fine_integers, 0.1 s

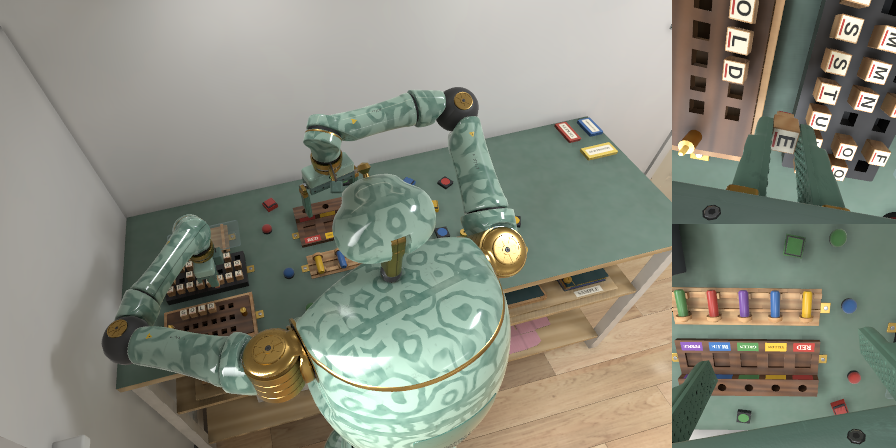R 410 -37 319, 0 0 -100, 0 100 0, 110. L 509 291 99, 2 1 -100, 97 -25 1, 18. Base. Camera -276 251 1140, 58 -25 -77, -46 -88 -6
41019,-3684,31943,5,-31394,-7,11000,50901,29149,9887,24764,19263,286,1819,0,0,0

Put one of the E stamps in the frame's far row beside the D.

41038,-3698,31937,5,-31407,2,11000,47127,30143,9633,24792,19298,138,1212,-10,1,2
